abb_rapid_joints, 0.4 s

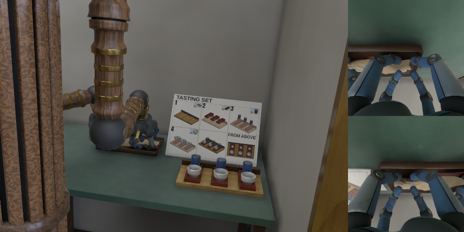R joints 5 -4 -9 100 -3 -66 -42, 647 -212 44, 50 0 -87, 60 72 35, 41, tips 0 -30 179, 30 0 179, 0 30 179, -30 0 179. L joints -18 5 -15 90 -16 -70 -8, 645 -23 45, 50 0 -87, -62 69 -36, 40, tips 0 30 179, 30 0 179, 0 -30 179, -30 0 179. Torso joints 561. Base. Camera -776 -558 617, 95 14 -28, 17 -98 6
T_ROB_R: MoveAbsJ [5.5,-4.2,-8.8,100.1,-2.5,-65.7,-42.4], vmax, fine, tool0;
T_ROB_R: g_MoveTo 40.8;
T_ROB_R: Set_thumb [0.0,-30.3,178.9];
T_ROB_R: Set_index [29.8,0.0,179.1];
T_ROB_R: Set_middle [0.1,30.0,179.2];
T_ROB_R: Set_ring [-29.9,0.1,179.0];
T_ROB_L: MoveAbsJ [-18.1,5.4,-15.4,89.8,-15.8,-70.1,-8.0], vmax, fine, tool0;
T_ROB_L: g_MoveTo 40.4;
T_ROB_L: Set_thumb [0.0,30.1,178.8];
T_ROB_L: Set_index [30.4,0.0,178.8];
T_ROB_L: Set_middle [-0.2,-29.9,178.8];
T_ROB_L: Set_ring [-29.9,0.1,179.0];
Set_torso [560.6];
Set_base [0.0,0.0,0.0];

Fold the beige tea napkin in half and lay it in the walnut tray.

T_ROB_R: MoveAbsJ [5.4,-4.3,-8.9,100.4,-2.6,-65.9,-42.3], vmax, fine, tool0;
T_ROB_R: g_MoveTo 40.2;
T_ROB_R: Set_thumb [0.0,-30.2,178.7];
T_ROB_R: Set_index [30.5,0.0,179.3];
T_ROB_R: Set_middle [0.1,29.7,179.0];
T_ROB_R: Set_ring [-30.5,-0.2,178.8];
T_ROB_L: MoveAbsJ [-18.1,5.4,-15.4,89.9,-15.8,-70.2,-8.1], vmax, fine, tool0;
T_ROB_L: g_MoveTo 40.5;
T_ROB_L: Set_index [30.4,-0.2,178.9];
T_ROB_L: Set_middle [0.0,-30.6,179.1];
T_ROB_L: Set_ring [-29.7,0.0,179.0];
Set_base [-0.1,0.0,0.0];
